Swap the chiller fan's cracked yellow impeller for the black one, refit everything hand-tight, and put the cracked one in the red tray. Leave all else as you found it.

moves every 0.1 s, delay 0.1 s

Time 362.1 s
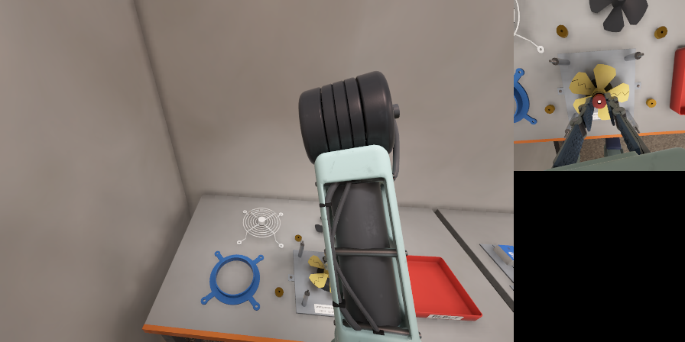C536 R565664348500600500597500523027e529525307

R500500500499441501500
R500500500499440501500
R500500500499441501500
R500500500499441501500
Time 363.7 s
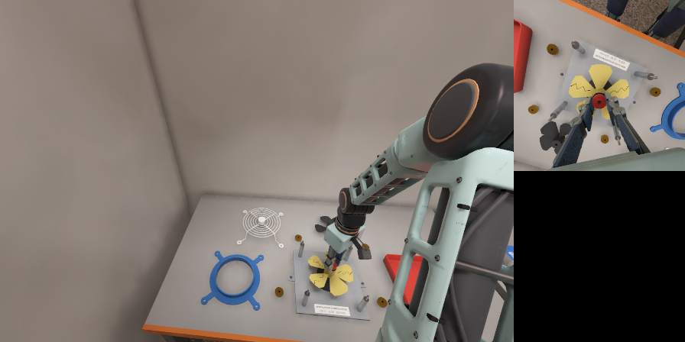C536 R566663348500600500423500437027e562520298

R500501500499441501500
R500501500499441501500
R500501500499440501500
R500501500499441501500
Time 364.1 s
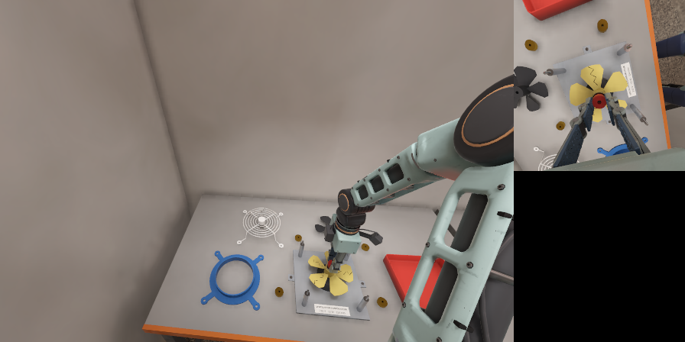C536 R566663348500600500500500400027e570522296

R500501500499440501500
R500501500499441501500
R500501500499444500500
R500501500499465500500
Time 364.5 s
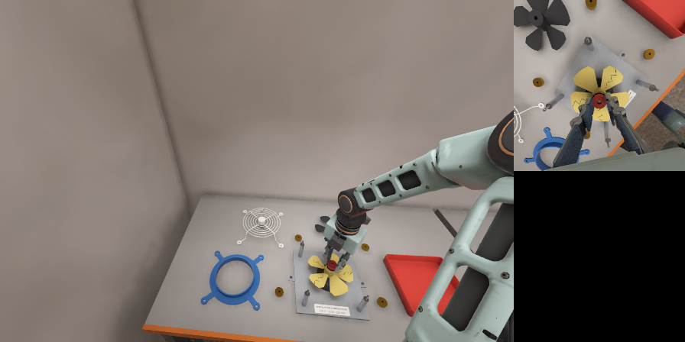C536 R566663348500600500578500438027e580525294

R500501500499488500500
hold
hold
R500501500499501500510
